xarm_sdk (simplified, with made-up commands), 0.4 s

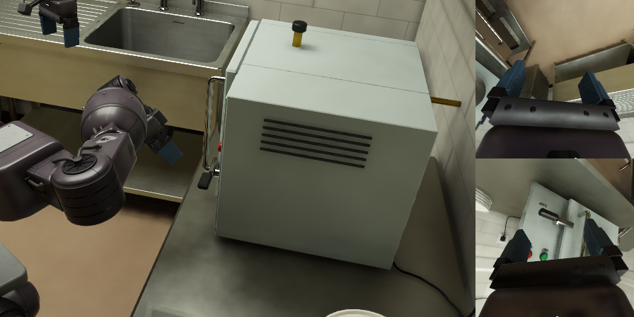R 444 -437 1105, 43 -43 -79, 34 89 -30, 94. L 459 0 1239, 0 0 -100, 0 100 0, 94. Camera -255 -1223 1808, 64 52 -56, 67 -73 9
right.set_servo_cartesian([444.3, -437.0, 1105.0, -159.1, 32.0, 170.5])
right.set_gripper_position(850)
left.set_servo_cartesian([459.2, -0.3, 1239.3, 180.0, 0.0, -180.0])
left.set_gripper_position(850)

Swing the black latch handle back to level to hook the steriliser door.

right.set_servo_cartesian([445.7, -436.5, 1103.0, -159.1, 32.1, 170.5])
left.set_servo_cartesian([459.2, -0.2, 1239.3, 180.0, 0.0, -180.0])
